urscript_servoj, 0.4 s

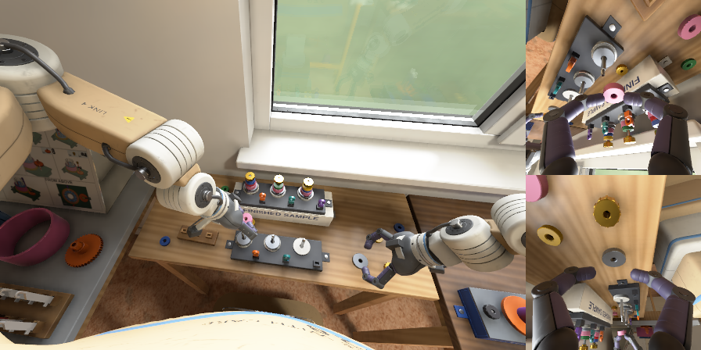R joints 84 59 -118 126 -38 -16 -20, 290 -227 29, 11 39 -91, -96 27 0, 46, tips 0 -32 130, 0 31 130. L joints 95 19 -111 127 -59 -30 54, 329 79 93, 28 -29 -92, 74 67 1, 24, tips 0 22 130, 0 -19 131. Torso joints 463. Base. Camera 99 8 585, 61 8 -79, 12 -99 0
servoj([1.4659, 1.0225, -2.0660, 2.1923, -0.6631, -0.2861, -0.3566]) # right
rq_move(162) # right
set_thumb([0.000, -0.032, 0.130]) # right
set_index([0.000, 0.031, 0.130]) # right
servoj([1.6588, 0.3231, -1.9368, 2.2146, -1.0225, -0.5174, 0.9417]) # left
rq_move(206) # left
set_thumb([0.000, 0.022, 0.130]) # left
set_index([0.000, -0.019, 0.131]) # left
set_torso([0.463])
set_base([0.000, 0.000, 0.0000])

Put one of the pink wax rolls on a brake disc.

servoj([1.6478, 0.2398, -1.8811, 2.1312, -0.9658, -0.3987, 0.6556]) # left
rq_move(236) # left
set_thumb([0.000, 0.013, 0.125]) # left
set_index([0.000, -0.006, 0.124]) # left
set_base([0.000, 0.000, -0.0001])
